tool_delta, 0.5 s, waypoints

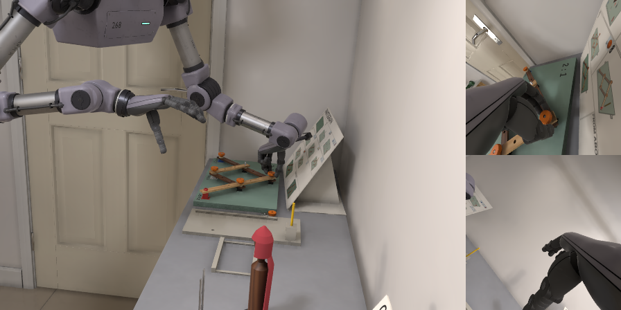R -101 344 1188, 66 71 -27, 75 -64 14, 96, tips 15 -12 123, 26 105 124, 5 106 125, -16 106 122, -40 102 103. L 179 626 1742, 1 100 0, 59 0 -81, 28, tips 15 -25 125, 22 -68 126, 5 -68 125, -11 -40 66, -27 -38 59. Base. Camera 690, 2 31 95, 100 -6 0

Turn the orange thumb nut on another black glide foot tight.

R500499500500500500500i500500500m500500500r500500500 L499499500501499495495t500496500i500504500m500502500r500500500l500500500 B500500500
